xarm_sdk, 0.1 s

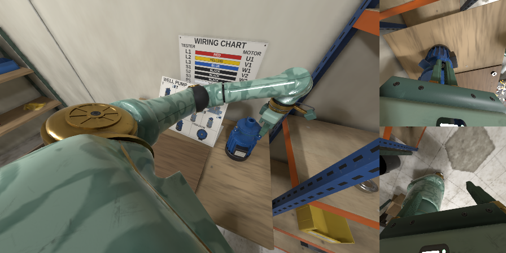R 258 -288 -13, 0 -1 -100, -12 -99 1, 110. L 546 175 212, 0 -1 -100, -99 -11 1, 9. Base. Head 55 46. Camera 103 66 599, 40 57 -72, 82 -57 0
right.set_servo_cartesian([257.6, -287.9, -12.8, 179.5, 0.0, -6.8])
right.set_gripper_position(850)
left.set_servo_cartesian([546.3, 174.5, 212.5, 179.7, -0.3, -83.6])
left.set_gripper_position(70)
base.move(0.0, 0.0, 0.0)
head.move(55.0, 46.0)

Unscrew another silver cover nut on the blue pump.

right.set_servo_cartesian([257.8, -288.0, -12.9, 179.5, 0.1, -6.8])
left.set_servo_cartesian([548.1, 174.7, 212.0, 179.7, -0.3, -60.1])
left.set_gripper_position(1)
